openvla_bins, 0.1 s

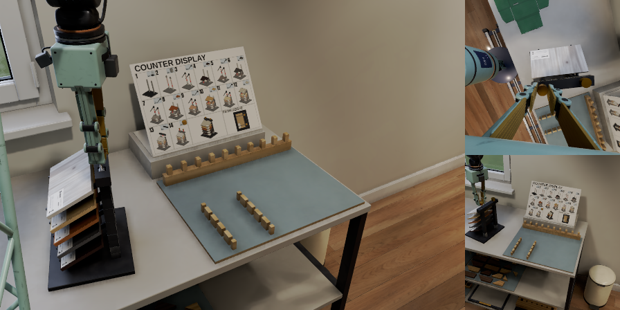R -290 -13 925, -3 85 52, -4 -52 85, 29. Base. Camera 809, 2 -85 -53

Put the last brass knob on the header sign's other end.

129 130 128 128 128 128 23 128 128 128
